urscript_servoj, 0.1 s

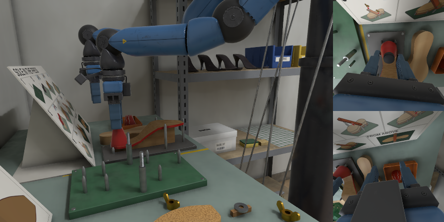R joints 6 34 65 0 -99 -14, 628 -272 959, 0 0 -100, 14 -99 0, 56. L joints -30 34 57 0 -91 -156, 560 -59 915, 0 0 -100, -11 -99 0, 44. Torso joints 787. Base. Camera 561 589 1083, -22 -95 -21, -97 23 -3
servoj([0.1036, 0.5893, 1.1366, 0.0032, -1.7283, -0.2413]) # right
rq_move(103) # right
servoj([-0.5184, 0.5972, 0.9876, 0.0038, -1.5835, -2.7289]) # left
rq_move(136) # left
set_torso([0.787])
set_base([0.000, 0.000, 0.0000])

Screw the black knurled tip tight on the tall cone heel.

servoj([-0.5184, 0.5966, 0.9984, 0.0035, -1.5933, -2.7290]) # left
set_base([0.000, 0.000, -0.0002])
